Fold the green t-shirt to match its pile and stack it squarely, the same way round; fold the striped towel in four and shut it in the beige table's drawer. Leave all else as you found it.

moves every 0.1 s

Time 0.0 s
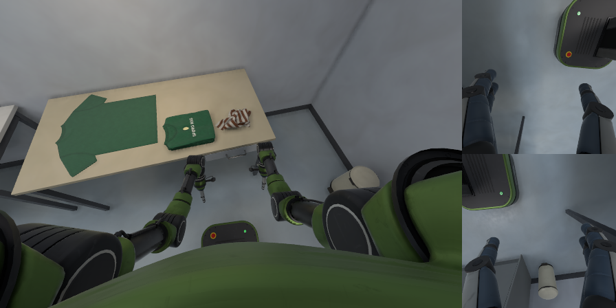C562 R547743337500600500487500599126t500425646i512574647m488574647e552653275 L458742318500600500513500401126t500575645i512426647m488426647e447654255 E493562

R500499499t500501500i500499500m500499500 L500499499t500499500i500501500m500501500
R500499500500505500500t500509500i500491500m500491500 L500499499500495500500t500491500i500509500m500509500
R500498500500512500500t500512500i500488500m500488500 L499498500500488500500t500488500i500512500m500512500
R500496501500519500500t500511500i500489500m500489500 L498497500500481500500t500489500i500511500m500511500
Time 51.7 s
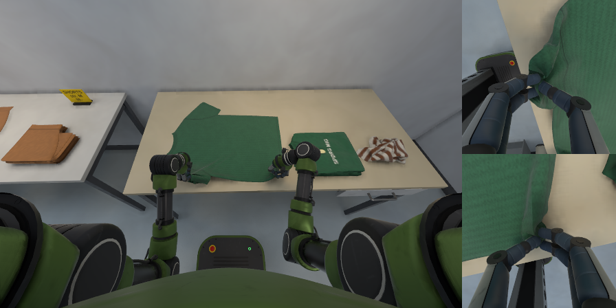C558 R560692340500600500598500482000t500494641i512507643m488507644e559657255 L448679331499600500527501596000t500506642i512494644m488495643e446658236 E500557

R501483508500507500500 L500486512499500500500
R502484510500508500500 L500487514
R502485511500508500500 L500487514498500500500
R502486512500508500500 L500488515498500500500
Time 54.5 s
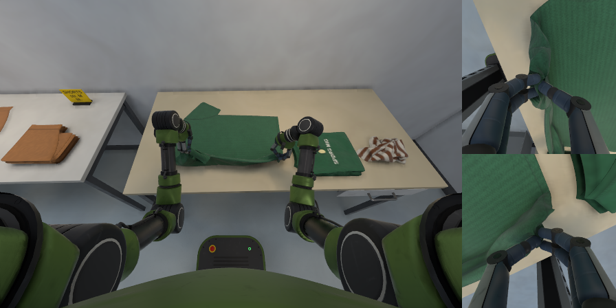C558 R562678358500599489589495455000t500494641i512507643m488507644e562652275 L448665360501599484527515595000t500506642i512494644m488495643e445652276 E500557

R501499525492507499500 L499504547492500500500
R501504524490506499500 L499510547492500500500
R500507522489505499500 L499516546492500500500
R500511519488504499500 L499522542493500500500
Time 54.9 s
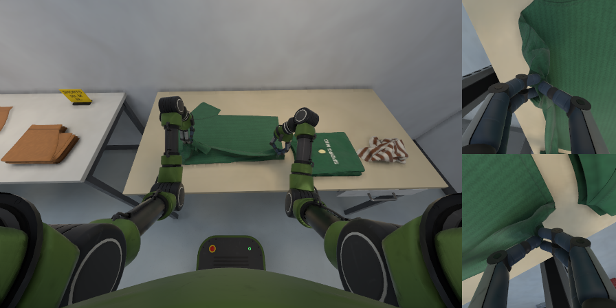C558 R563679366500597477586488451000t500494641i512507643m488507644e564646286 L447669376501596474527525593000t500506642i512494644m488495643e444643292 E500557

R500513517488503499500 L500526538494500500500
R500515514489502499500 L500529531494500500500
R500516511490501500500 L500531525494500500500
R500517507491500500500 L500531519495500500500
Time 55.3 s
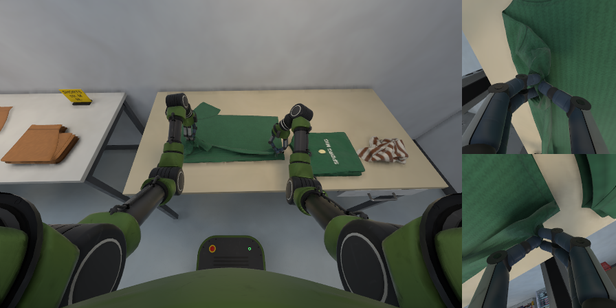C558 R563685370500593464585481451000t500494641i512507643m488507644e564641295 L447679386501594465527533590000t500506642i512494644m488495643e444635303 E500557

R499517504492500500500 L500529513496500500500
R499516502494500500500 L500526509
R500514500496500500500 L500523505499500500500
R500513498497500500500 L500521503
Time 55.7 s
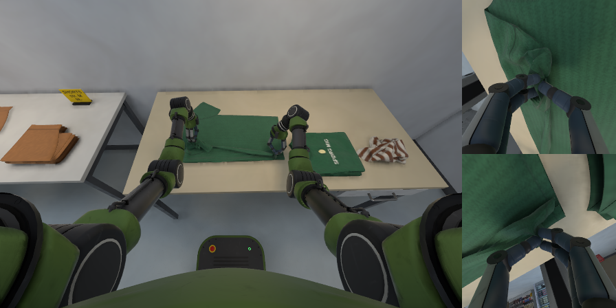C558 R562690371500591458585478452000t500494641i512507643m488507644e565637300 L447688390501593462527536589000t500506642i512494644m488495643e444630308 E500557

R500512498 L500518501
R500511498 L500516499
R500510498 L500513499
R500506498500500500500 L500508499501500500500
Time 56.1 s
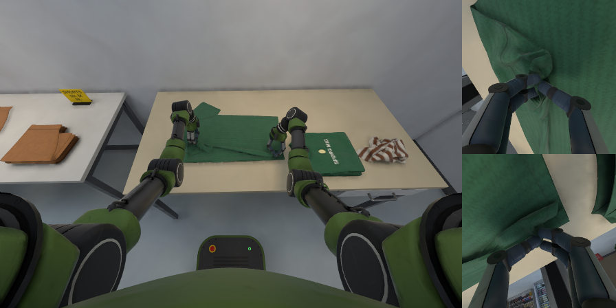C558 R562694371500590456585477453000t500494641i512507643m488507644e565636301 L447693390501593462527536589000t500506642i512494644m488495643e444630308 E500557

hold
hold
hold
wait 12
R499498495501499500500 L500496497
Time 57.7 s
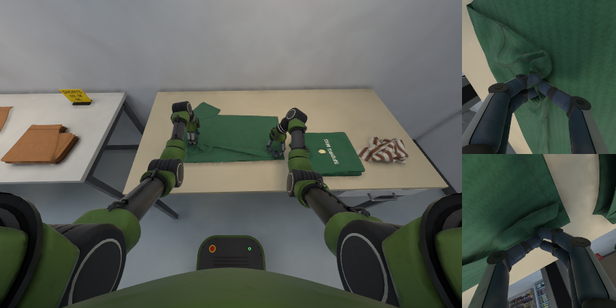C558 R562694371500590456585477453000t500494641i512507643m488507644e565636301 L447694390501593463527536589000t500506642i512494644m488495643e444630308 E500557

R499496492502499500500 L500493495
R498494488504499500500 L500490494501500500500
R498492486505499500500 L500489493
R498493484506499500500 L500488492502500500500
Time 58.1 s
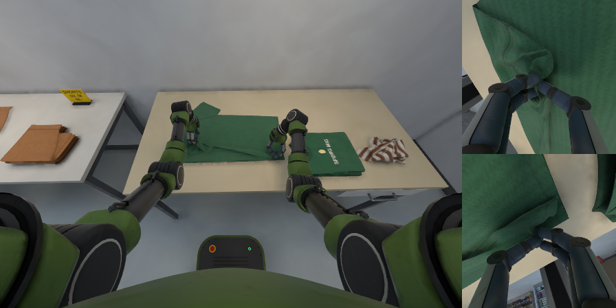C558 R562693368500591460586479453000t500494641i512507643m488507644e564640296 L447691389501593464527535590000t500506642i512494644m488495643e444632306 E500557

R498493482506498501500 L500488491
R497493480507498501500 L500487491502500500500
R497493479508497501500 L500487490
R496494477509497501500 L500487489502500500500
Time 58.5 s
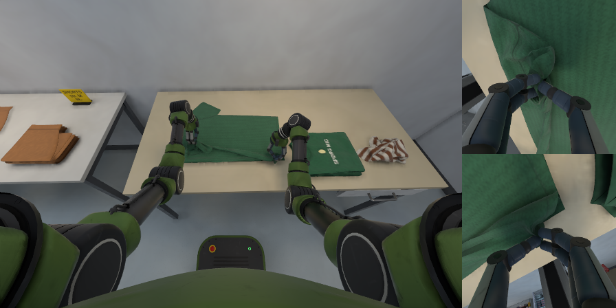C558 R561691362500594467587483453000t500494641i512507643m488507644e563646287 L447688386501594466527533590000t500506642i512494644m488495643e444635303 E500557

R496496476510496501500 L500487487503500500500
R495497474511496501500 L500488486503500500500
R495499473511496501500 L501489485503500500500
R495501473511496501500 L501491485503500500500
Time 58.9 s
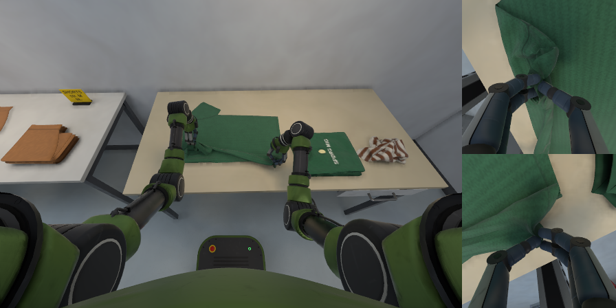C558 R560690355501598479589490456000t500494641i512507643m488507644e561652275 L448684383501595469527530592000t500506642i512494644m488495643e444639298 E500557

R496504474510496501500 L501491485503500500500
R496506476509496501500 L500493486503500500500
R496506478507496501500 L500494488503500500500
R497506482 L500496490
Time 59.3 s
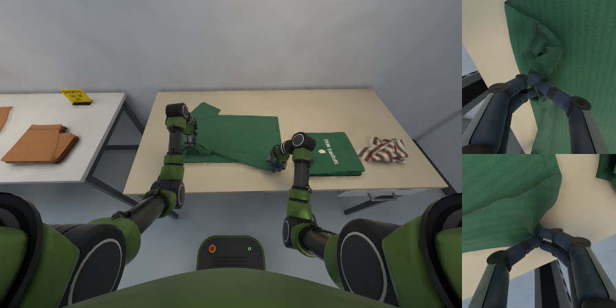C558 R558692347500600490591496459000t500494641i512507643m488507644e560656263 L448681378501596473527526593000t500506642i512494644m488495643e444643293 E500557

R498504488502498500500 L500497492502500500500
R499501495500500500500
R500497502498501500500 L500498498
R501494508496502500500 L500499501
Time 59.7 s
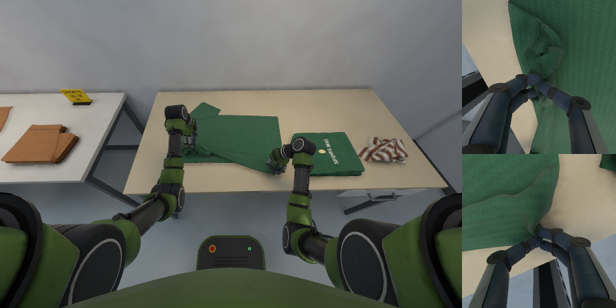C558 R558693345500600491591496460000t500494641i512507643m488507644e559656260 L448681377500597474527525593000t500506642i512494644m488495643e445644291 E500557

R502492513494503499500 L500499503
R503492517493504499500 L499501506499500500500
R503493520492504499500 L499502508498500500500
R503495521491505499500 L499504511497500500500
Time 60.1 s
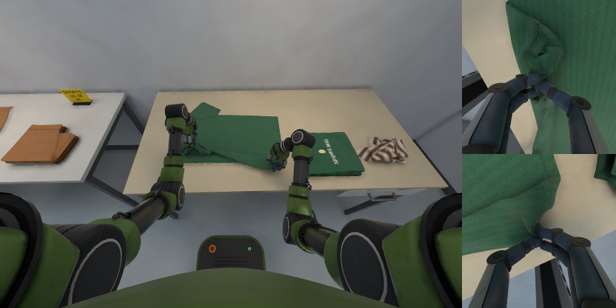C558 R559690350500599484590493457000t500494641i512507643m488507644e560654268 L448681379500596473527526593000t500506642i512494644m488495643e444643293 E500557

R502496522490505499500 L499505512497500500500
R502498522490505499500 L499507513497500500500
R502499522490504499500 L499508513496500500500
R502501521491504499500 L500509513496500500500
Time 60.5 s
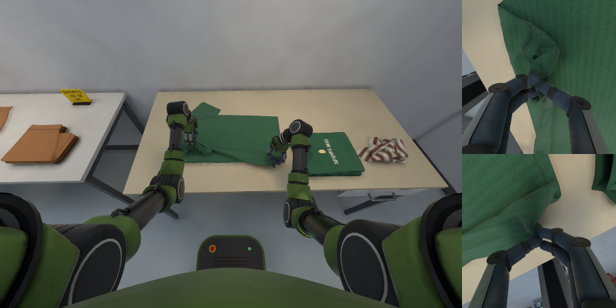C558 R560690357500596472587486453000t500494641i512507643m488507644e562650280 L447683383500595469527530592000t500506642i512494644m488495643e444639298 E500557

R502502520491503499500 L500511512496500500500
R502504518492502499500 L500511512497500500500
R502504516493501499500 L500512510498500500500
R502505514495501499500 L500511508498500500500
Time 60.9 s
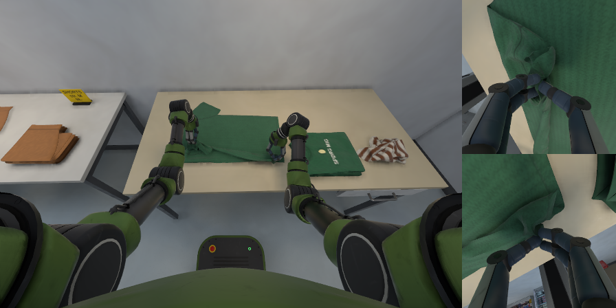C558 R560691363500593462586480452000t500494641i512507643m488507644e563644290 L447687387500594465527534590000t500506642i512494644m488495643e444634304 E500557

R501505512496501499500 L500511506
R501505510497501500500 L500510504499500500500
R501505508497500500500 L500509503
R501505507498500500500 L500508502
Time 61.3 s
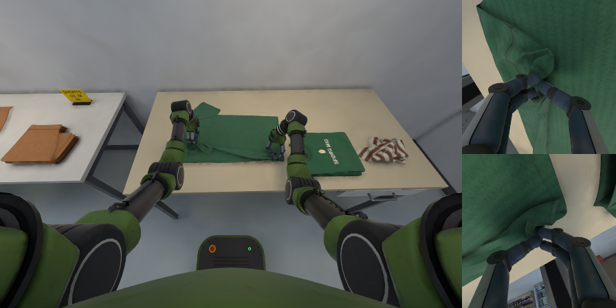C558 R561693367500591458585478453000t500494641i512507643m488507644e564640296 L447691389500593463527535590000t500506642i512494644m488495643e444631307 E500557

R501505506 L500507502500500500500
R500505505499500500500 L500507501
R500504504 L500506501
hold
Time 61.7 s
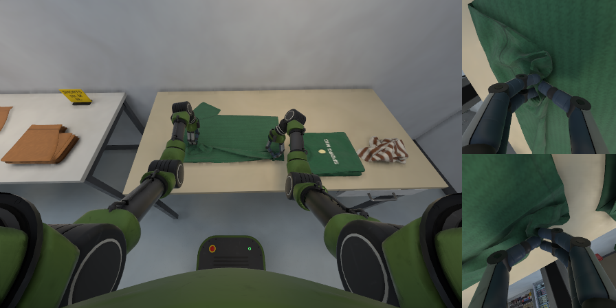C558 R561695369500590456585477453000t500494641i512507643m488507644e564638299 L447694390500593463527536590000t500506642i512494644m488495643e444630308 E500557

L500501500500500500500
hold
hold
hold
hold
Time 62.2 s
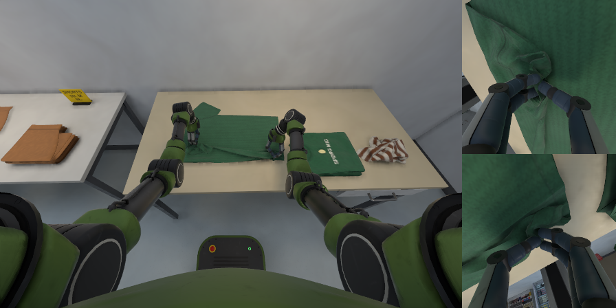C558 R561695370500590456585477453000t500494641i512507643m488507644e564637300 L448694390500593463527536589000t500506642i512494644m488495643e444630308 E500557

R500494498502501500500 L499492496501501500500
R500489497504501500500 L499485493503501500500
R499483495507501499500 L499477490505502499500
R499480493508501499500 L500473488506502499500
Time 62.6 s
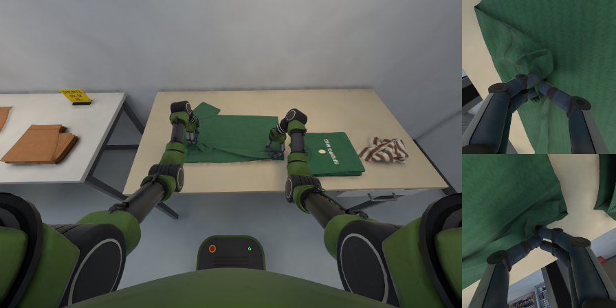C558 R561692369500592461585479451000t500494641i512507643m488507644e564639297 L447690388500594466528532590000t500506642i512494644m488495643e444633305 E500557

R498478493509501499500 L499470486506502499500
R498477493510502500500 L499468485507502500500
R498475494511502500500 L499466484508501500500
R498473494512502500500 L499464484508502500500
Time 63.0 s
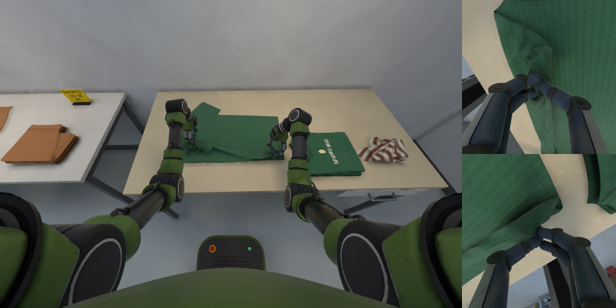C558 R560684367500596472584485447000t500494641i512507643m488507644e563644290 L447679384500597475530524592000t500506642i512494644m488495643e444639298 E500557

R497470494512503499500 L498461482509502499500
R497468493512503499500 L497459481510502499500
R496466494513503499500 L497457479511502499500
R496465495513503500500 L497456478512502500500
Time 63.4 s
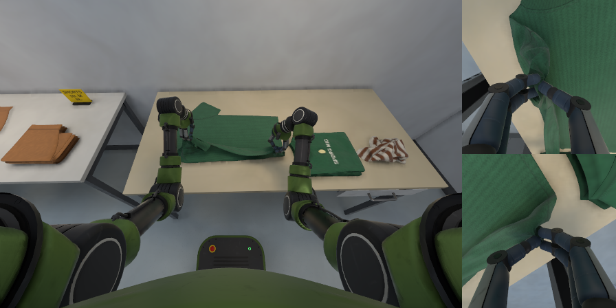C558 R559674366500599487582492443000t500494641i512507643m488507644e562648284 L446666378500599487532512594000t500506642i512494644m488495643e444644291 E500557

R495463496513504500500 L497455477513502500500
R495461496513505500500 L497454476513502500500
R495460496513505500500 L496453477513502500500
R495459495514505500500 L496453477513502500500
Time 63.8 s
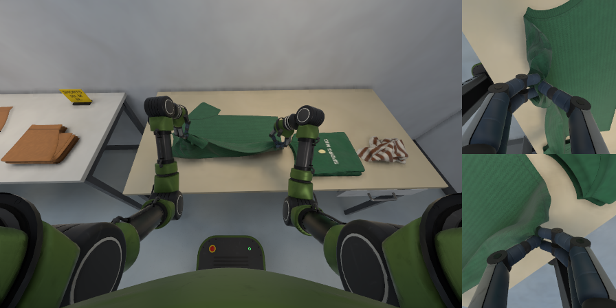C558 R558661366500600502579501438000t500495641i512507643m488507644e561650280 L445651372500600503534497594000t500506642i512494644m488495643e443647285 E500557

R496457494514505500500 L496453479513501500500
R496457493513505501500 L496454480513501500500
R497456492512505501500 L497453482513502500500
R497456492512505501500 L497454482512502501500
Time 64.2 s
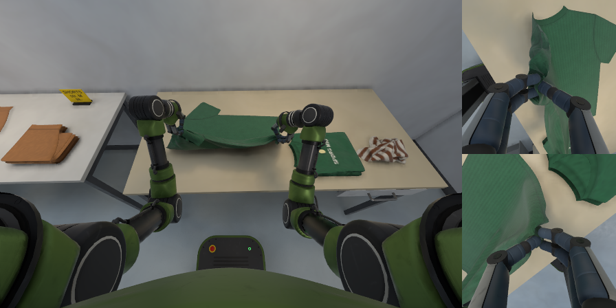C558 R556647364500599517575511435000t500495641i512507643m488507644e561650278 L444635366500598518536483592000t500506642i512494644m488495644e442648283 E500557

R497456491512505501500 L498454484511502501500
R497457491511504501500 L497455485511502501500
R498458491511503501500 L498456487510502500500
R498458491510502501500 L498457488509502500500
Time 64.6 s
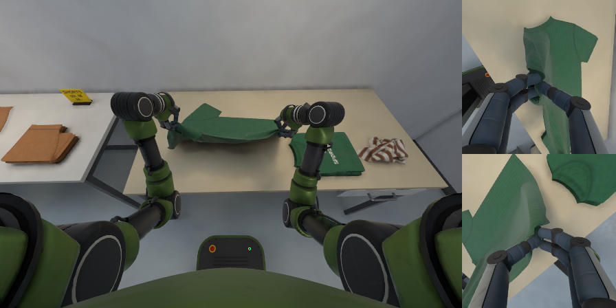C558 R556633362500595530572521434000t500495641i512507643m488507644e561650279 L443621362500595530538472588000t500506642i512494644m488495644e441647285 E500557

R499459491509502501500 L498458489509502500500i500518491
R499461492508501500500 L498459490508502501500
R499463493507501500500 L499461491507502501500
R498465493507500500500 L499462491507501501500
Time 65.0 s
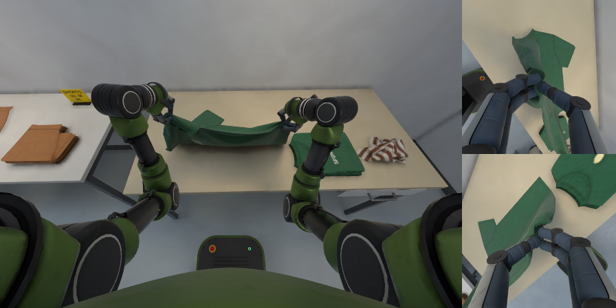C558 R555620360500592539571527435000t500495641i512507643m488507644e562648283 L443607359500592539540464584000t500505641i512494644m488495644e440643292 E500557

R498467493506500500500 L499465492506501501500
R499469494506499500500 L498468492506502501500m500517491
R499472494505499500500 L498471493505502501500
R500476495504499500500 L499474494504502500500
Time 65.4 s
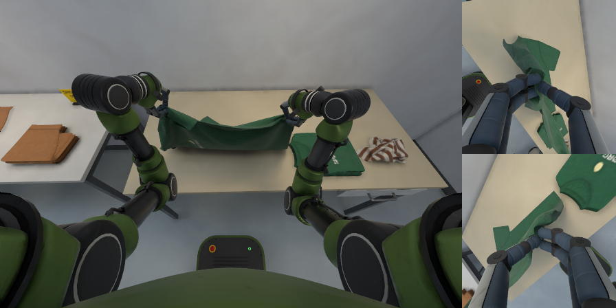C558 R555610358500589545571532437000t500495641i512507643m488507644e563645288 L442597357499589545542459581000t500505642i512494644m488495644e438639298 E500557

R500483496503500500500 L500482496503501500500
R500491498
hold
hold
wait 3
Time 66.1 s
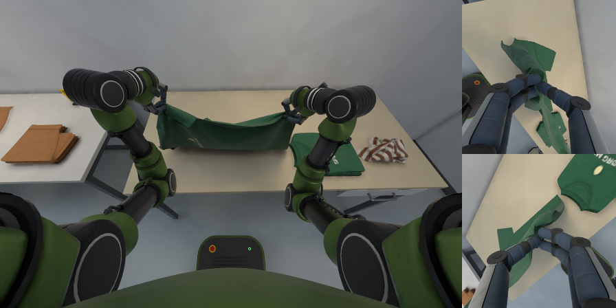C558 R555607358500589546571533438000t500495641i512507643m488507644e563644291 L442594356500588547543458580000t500505642i512494644m488496644e437636301 E500557

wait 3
B499500500
B493500500
B484500500
B474500501
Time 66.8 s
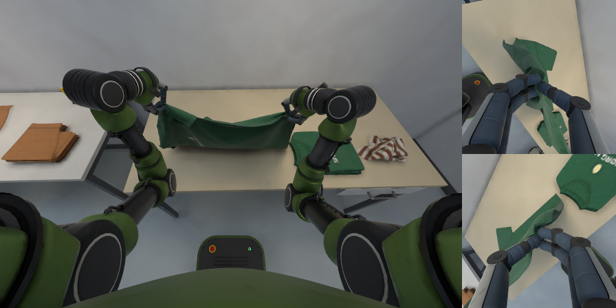C558 R555608357500589546571533438000t500495641i512507643m488507644e563644290 L442594356500589546543458580000t500506642i512494644m488496644e437636300 E500557

Ri500483492 B465500501
B457500501
B449500500
Rt500520488m500483492 B443499501
